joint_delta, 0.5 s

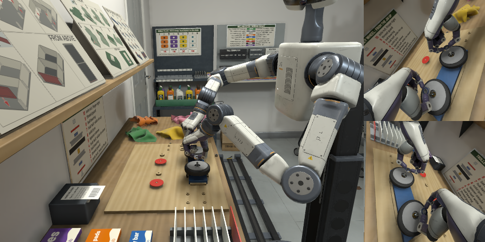R joints 68 48 -90 119 46 -53 41, 478 -88 92, 0 0 -100, 76 65 0, 7, tips 18 31 106, 18 62 108, 6 45 63, -10 42 56, -22 42 51. L joints 25 25 -37 119 30 -84 15, 481 71 92, 0 0 -100, -83 56 0, 8, tips 18 -31 107, 18 -61 108, 6 -45 62, -10 -43 56, -22 -42 51. Torso joints 759. Base. Camera 550 966 522, -2 -96 -29, -100 3 -2

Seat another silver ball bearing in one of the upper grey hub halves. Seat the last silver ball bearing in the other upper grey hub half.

R491496496503484492509493t500505497i501494497m500500500r500500500l500500500 L515493492489505474499492t500494497i501507496m500500500r500500500l500500500 B500500500
